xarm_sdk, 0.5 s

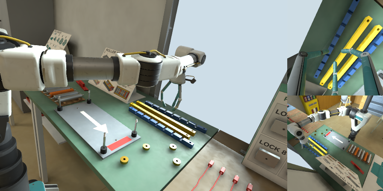R 755 -211 70, -1 1 -100, -98 -20 1, 49, tips 0 -31 199, 27 15 200, -27 15 200. Base. Camera 78 -716 453, 62 68 -38, 77 -62 16
arm.set_servo_cartesian([754.6, -210.9, 69.7, 179.5, 0.4, -78.6])
arm.set_gripper_position(237)
arm.move_thumb(0.0, -30.6, 199.2)
arm.move_index(26.9, 15.4, 199.6)
arm.move_middle(-26.6, 15.2, 199.7)
base.move(0.0, 0.0, 0.0)

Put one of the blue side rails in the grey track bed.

arm.set_servo_cartesian([767.3, -220.9, 63.8, 179.9, -0.1, -76.3])
arm.move_thumb(0.0, -30.8, 200.0)
arm.move_index(27.0, 15.5, 199.5)
arm.move_middle(-27.1, 15.0, 199.6)
